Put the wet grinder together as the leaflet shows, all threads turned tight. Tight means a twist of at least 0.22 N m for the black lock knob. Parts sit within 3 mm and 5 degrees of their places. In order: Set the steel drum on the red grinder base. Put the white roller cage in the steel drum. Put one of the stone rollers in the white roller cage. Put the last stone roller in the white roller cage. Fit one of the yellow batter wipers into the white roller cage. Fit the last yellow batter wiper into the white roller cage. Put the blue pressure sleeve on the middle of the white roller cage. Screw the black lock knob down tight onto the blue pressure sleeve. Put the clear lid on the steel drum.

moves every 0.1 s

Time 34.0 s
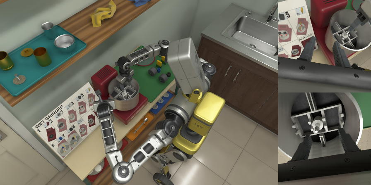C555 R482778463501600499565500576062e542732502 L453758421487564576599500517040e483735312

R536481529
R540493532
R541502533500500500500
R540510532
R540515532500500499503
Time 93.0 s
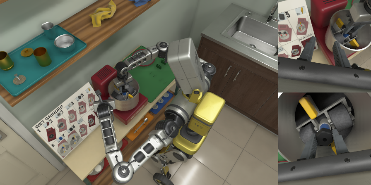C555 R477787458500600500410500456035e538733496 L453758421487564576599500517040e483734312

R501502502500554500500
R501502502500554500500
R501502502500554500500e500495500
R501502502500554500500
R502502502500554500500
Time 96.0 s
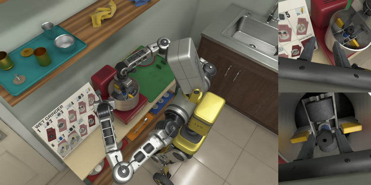C555 R477787458500600501578500437045e539723495 L453758421487564576599500517040e483734312

R500500500500458500500
R500501500500448500500
R500500500500447500500
R500500500500447500500
R500500500500446500500
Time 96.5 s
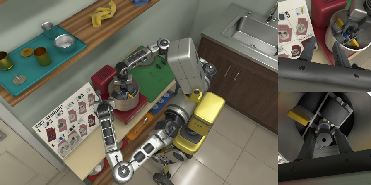C555 R477787458500600500597500523045e538726496 L453758421487564576599500517040e483734312

R500500500500446500500
R500500500500447500500
R500500500500447500500
R500500500500447500500
R500500500500447500500
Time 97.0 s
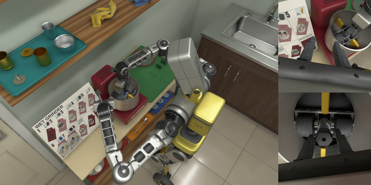C555 R477787458500600500533500594045e538729496 L453758421487564576599500517040e483734312

R500500500500447500500
R500500500500446500500
R500500500500446500500
R500500500500447500500
R500501500500447500500
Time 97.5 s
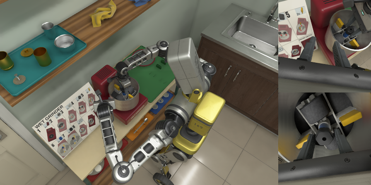C555 R477787458500600500438500578045e538731497 L453758421487564576599500517040e483734312

R500501500500447500500
R500500500500447500500
R500499499500446500500
R500500499500446500500
R500500500500447500500
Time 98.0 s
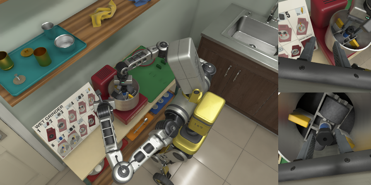C555 R477787458500600500401500489045e538733497 L453758421487564576599500517040e483734312

R500500500500447500500
R500500500500447500500
R500500500500447500500
R500500500500446500500
R500500500501450500500
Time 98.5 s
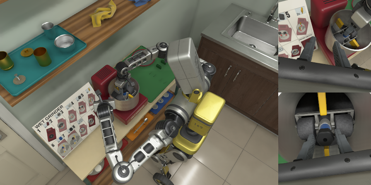C555 R477787458500600500456500410045e538734497 L453758421487564576599500517040e483734312

R500500500501469500500
R500500500500489500500
hold
hold
R500500500500500500460
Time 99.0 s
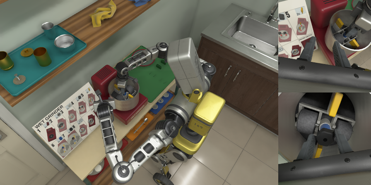C555 R477787458500600500483500402045e538734497 L453758421487564576599500517040e483734312

R500500500500500500460
R500500501500501500464
hold
R500500501500504500500
R500500501500522500500
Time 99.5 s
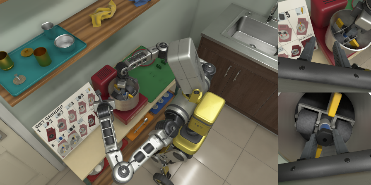C555 R477787458500600500480500402035e538734497 L453758421487564576599500517040e483734312

R500501501500541500500
R500501501500551500500e501494500
R500501501500553500500
R501501501500553500500
R501501501500553500500
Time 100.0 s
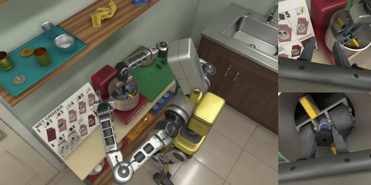C555 R477787458500600500412500453035e538732497 L453758421487564576599500517040e483734312

R501501501500553500500
R501501501500553500500
R501501501500553500500
R501501501500553500500
R501501501500554500500
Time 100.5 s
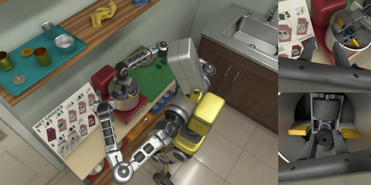C555 R477787458500600500412500548035e538731496 L452758421487564576599500517040e483734312

R502501501500554500500
R502501501500553500500
R502501501500553500500
R502501501500553500500
R502501501500553500500
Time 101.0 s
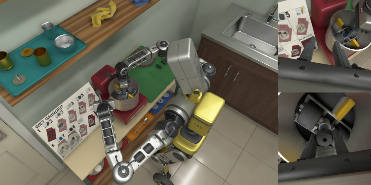C555 R477787458500600500493500600035e538730496 L452758421487564576599500517040e483734312

R502501500500553500500
R502501500500553500500
R502501500500553500500
R502501500500553500500
R502501500500553500500
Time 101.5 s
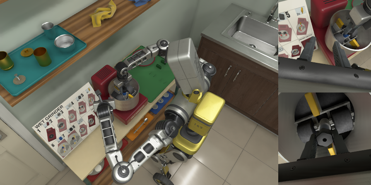C555 R477787458500600500580500561035e538728496 L452758421487564576599500517040e483734312

R502501500500553500500
R502501500500553500500
R501501500500553500500
R501501500500553500500
R501501500500549500500
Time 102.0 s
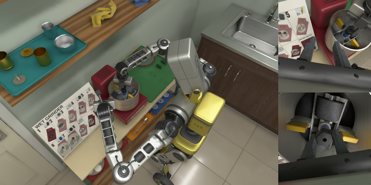C555 R477788458500600500594500466035e538725495 L453758421487564576599500517040e483734312

R501501500500531500500
hold
hold
hold
R501501500500500500510
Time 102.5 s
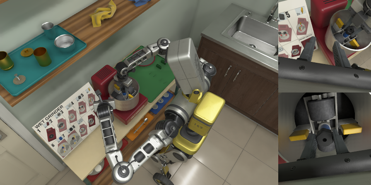C555 R477788458500600500581500442035e539724495 L453758421487564576599500517040e483734312

hold
hold
hold
R499500500500488500500
R500500500500466500500
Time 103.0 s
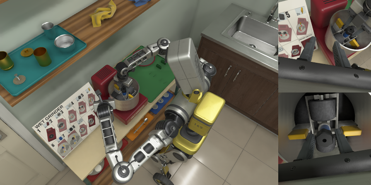C555 R477788458500600500589500454045e539725495 L453758421487564576599500517040e483734312

R500499500500451500500
R500499500500447500500
R500500500500447500500
R500501500500447500500e499502500
R500500500500447500500
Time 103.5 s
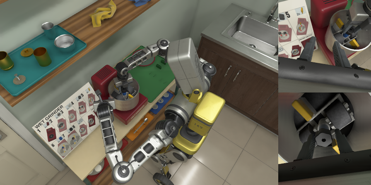C555 R477788458500600500587500549045e538727496 L453758421487564576599500517040e483734312

R500500499500447500500
R500500500500447500500
R499500500500446500500
R500500500500446500500
R500500500500447500500
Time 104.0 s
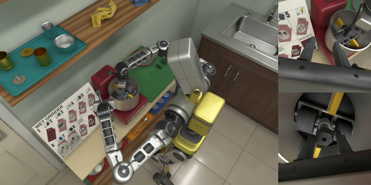C555 R477788458500600500505500600045e538729496 L453758421487564576599500517040e483734312

R500500500500447500500
R500500500500447500500
R500500500500447500500
R500500500500446500500
R500500500500446500500
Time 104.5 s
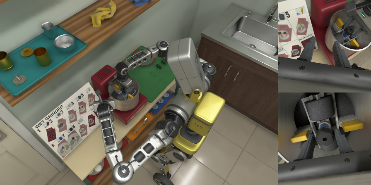C555 R477788458500600500418500557045e538731497 L453758421487564576599500517040e483734312

R500500500500447500500
R500500500500447500500
R500500500500447500500
R500500500500447500500
R500500500500446500500
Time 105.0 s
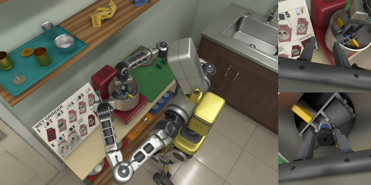C555 R477788458499600500408499462045e538733497 L453758421487564576599500517040e483734312

R500500500500446499500
R500500500500447499500
R500500499500447500500
R500500500500447500500
R500500500500459500500
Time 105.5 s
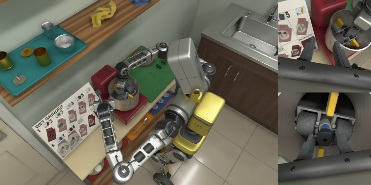C555 R477788458500600500481500402045e538734497 L453758421487564576599500517040e483734312

R500500500500480500500
hold
hold
R500501500500500500460
R500500500500500500460
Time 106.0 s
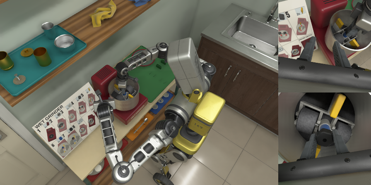C555 R477788458500600500491500400036e538734497 L453758421487564576599500517040e483734312

R500500501500500500464
hold
R500500500500504500500
R500500500500523500500
R500500500500542500500
R500500501500551500500
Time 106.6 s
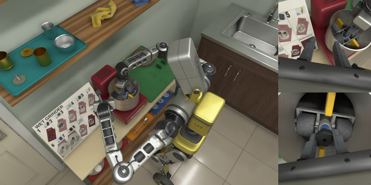C555 R477788458500600500459500409035e538734497 L453758421487564576599500517040e483734312

R500500501500553500500
R500500501500554500500e501493500
R500500501500554500500
R500500501500554500500
R501500502500553500500
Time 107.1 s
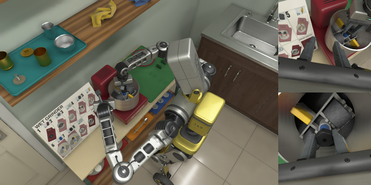C555 R477788458500600500401500486035e538732496 L453758421487564576599500517040e483734312

R501500502500553500500
R501500502500554500500
R501501502500554500500
R502501501500554500500
R502501501500554500500
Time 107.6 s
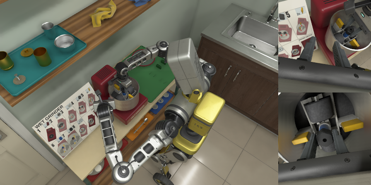C555 R476788458500600500435500576035e538731496 L452758421487564576599500517040e483734312

R502501501500553500500
R502501501500553500500
R502501501500553500500
R502501501500553499500
R503501500500554499500
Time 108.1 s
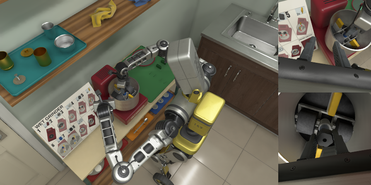C555 R476788458499600500529500596035e538729496 L453758421487564576599500517040e483734312

R502501500500554500500
R502501500500553500500
R502501500500553500500
R502501499500553500500
R502501499500553500500
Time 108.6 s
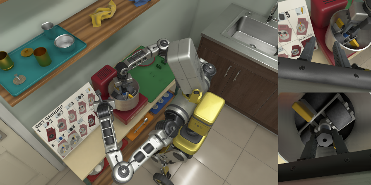C555 R477788458500600501596500527035e538727496 L453758421487564576599500517040e483734312

R502501499499553500500
R501501499500554500500
R501501499500550500500
R501501499500531500500
R501501499500511500500
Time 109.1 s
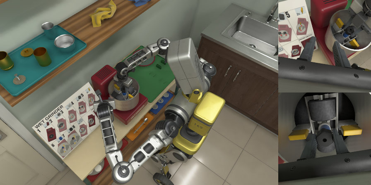C555 R477788458500600500583500443035e538724495 L453758421487564576599500517040e483734312

hold
hold
R500501499500499500510
hold
hold
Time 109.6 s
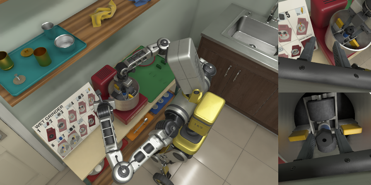C555 R477788458500600500582500442045e538725495 L453758421487564576599500517040e483734312

hold
R500499501500496500500
R500499500500478500500
R500500500500458500500
R500500500500449500500
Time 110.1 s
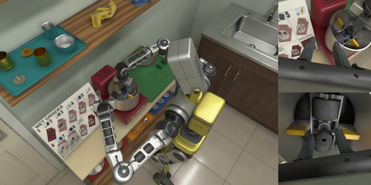C555 R477788458500600500596500472045e538726495 L453758421487564576599500517040e483734312

R500500500500447500500
R500500500500446500500
R500500500500446500500
R500500501500447500500
R500500500500447500500
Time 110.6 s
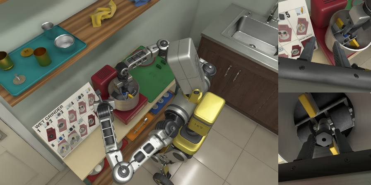C555 R477788458500600500575500566045e538728496 L453758421487564576599500517040e483734312

R500500500500447500500
R500500500500447500500
R500500500500446500500
R500500500500446500500
R500500500500447500500
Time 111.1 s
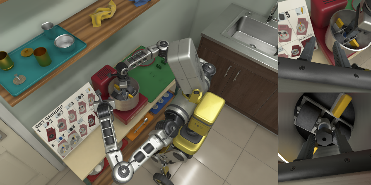C555 R477788458500600500484500599045e538731497 L453758421487564576599500517040e483734312

R500500500500447500500
R500500500500447500500
R500500500500447500500
R500500500500446500500
R500500500500446500500
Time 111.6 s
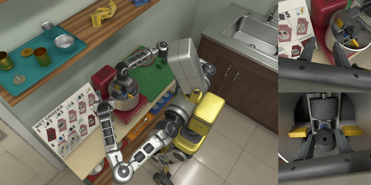C555 R477788458500600500408500540045e538732497 L453758421487564576599500517040e483734312

R500500500500447500500
R500501500500447500500
R500501500500447500500
R500500500501447500500
R500499500501446500500
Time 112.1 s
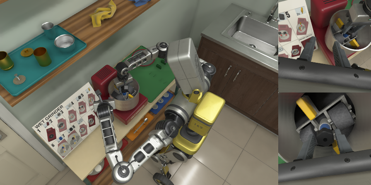C555 R477788458499600500417500444045e538734497 L453758421487564576599500517040e483734312

R500500499500446500500
R500500500500447500500
R500500500500451500500
R500500500500469499500
R500500500500489499500
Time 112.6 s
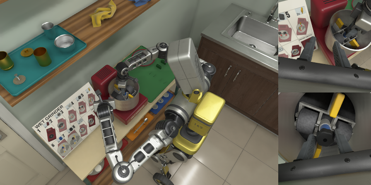C555 R477788458500600500489500401045e538735497 L453758421487564576599500517040e483734312

R500500500500498500500
hold
hold
R500500500500501500460
R500500500500500500460
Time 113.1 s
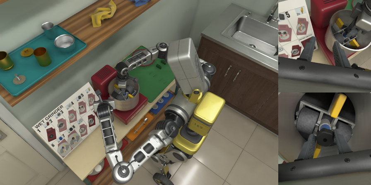C555 R477788458500600500491500400036e538735497 L453758421487564576599500517040e483734312

R500500500500500500464
hold
R500500500500504500500
R500500500500522500500
R500500500500542500500e499495499
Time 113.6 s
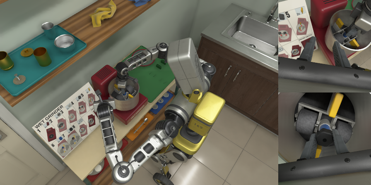C555 R477788458500600500477500403035e538735497 L453758421487564576599500517040e483734312

R500500501500552500500
R500500501500553500500
R500500501500553500500
R500500501500554500500
R501501501500554500500
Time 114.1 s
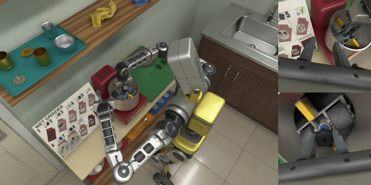C555 R477788458500600500406500466035e538733497 L453758421487564576599500517040e483734312

R501501501500554500500
R501501501500553500500
R501501501500553500500
R501501501500554500500
R502501501500554500500
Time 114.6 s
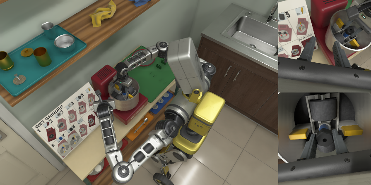C555 R477788458500600500421500561035e538732496 L452758421487564576599500517040e483734312

R502501501500553500500
R502501501500553500500
R502501501500554500500e501494500
R502501501500554500500
R502501500500553500500
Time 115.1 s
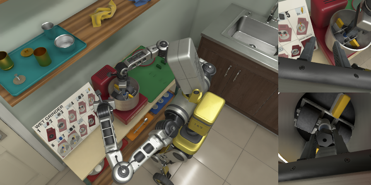C555 R476788458500600500509500600035e538730496 L452758421487564576599500517040e483734312

R502501500500553500500
R502501500500553500500
R502501500500553500500
R502501500500553500500
R502501499500554500500
